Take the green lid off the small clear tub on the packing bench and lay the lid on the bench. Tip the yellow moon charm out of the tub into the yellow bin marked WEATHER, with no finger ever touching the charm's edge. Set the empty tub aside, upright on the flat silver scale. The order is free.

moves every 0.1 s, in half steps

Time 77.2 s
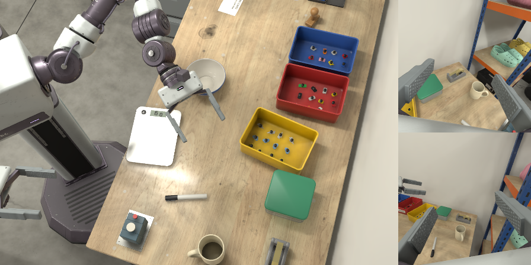C565 R397745328599507492495464407104e289774301 L483776378548530418413509452104e436746498

R497498502 L497498502
R497492502 L497492502
R496478501e500484500 L497478502e503482498
R496462501e500468500 L496460501e505464497
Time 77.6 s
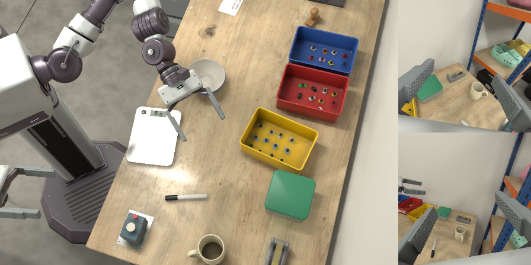C565 R397742327599508492495464407104e289772301 L483773378548530418413509452104e435744498

R494454502e500458500 L496452501e505454497
R495458503e500462500 L496458501e505458497
R497470502e502474499 L497470502e505470497
hold
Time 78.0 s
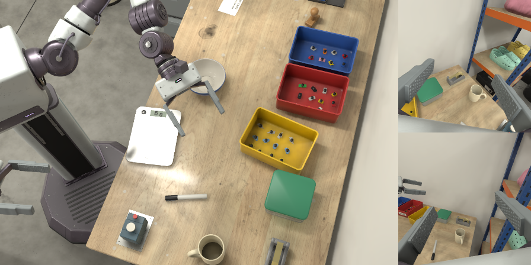C565 R397735328599508492495464407104e289764301 L483766378548530418413509452104e436736498

hold
hold
hold
hold
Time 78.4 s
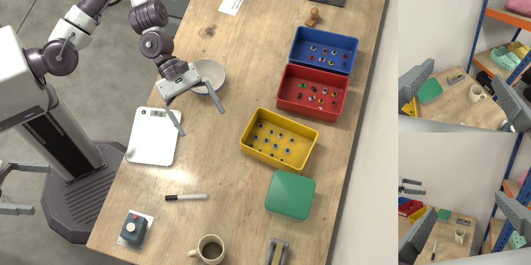C565 R397735328599508492495464407104e289764301 L483766378548530418413509452104e436736498

L504508499502500496460
L514520495507500493460
L530542491514498488460
L544560487520496484460
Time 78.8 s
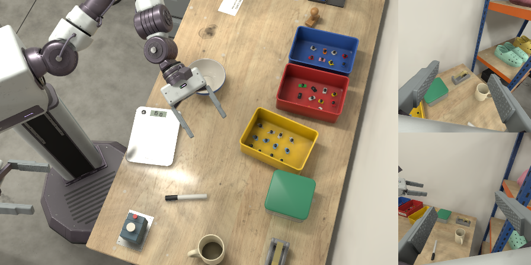C565 R397735328599508492495464407104e289764301 L488772376551533420414517452082e439737496

L559582484525496480460
L569594480529496475460
L576602480532496473466
L576604480534494472500
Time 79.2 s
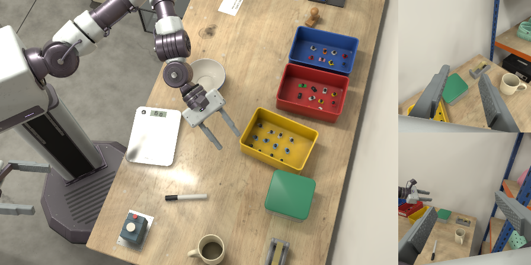C565 R397735328599508492495464407104e289764301 L503792372559540429420541457046e451746486

L576602480534494472500
L574602481533494470500
L565602485535494469500
L553598488537494470500
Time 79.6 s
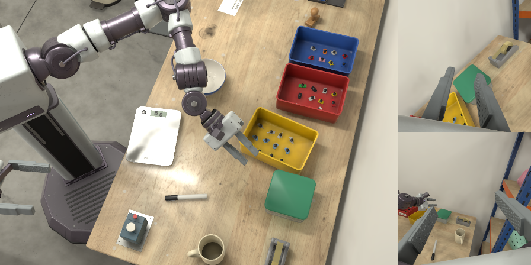C565 R397735328599508492495464407104e289764301 L518813368570542442432566467034e462762474

L534592493539494468500
L519588496539494466500
L503584501540494463500
L493582505539494466500
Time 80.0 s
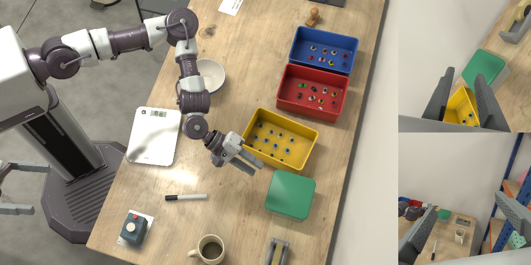C565 R397735328599508492495464407104e289764301 L522832367581539456451586487034e465780465

L492560506529494475500
L495538503518496483500
L497526502511498488500e502526472
L497524502510498490500e507506468
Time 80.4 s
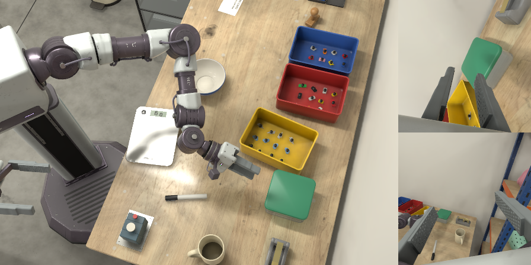C565 R397735328599508492495464407104e289764301 L521841367586535463461592498034e465790459

L494522499510498490500e512494458
R496498501 L496524501510498490500e513486452
L500530500509498489500e514484442
L507548503511498488500e511496432
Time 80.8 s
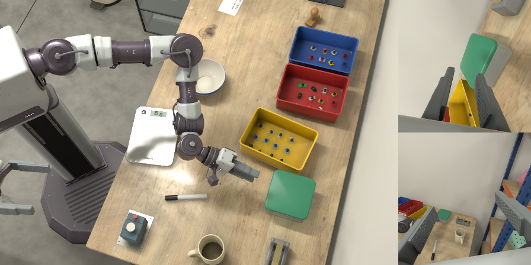C565 R397735328599508492495464407104e289764301 L522847367589531467468595504034e467787450

L512560499511498485500e504514425
L513562498508498487500e499526431
L514556495503500491500
L511542498501500494500
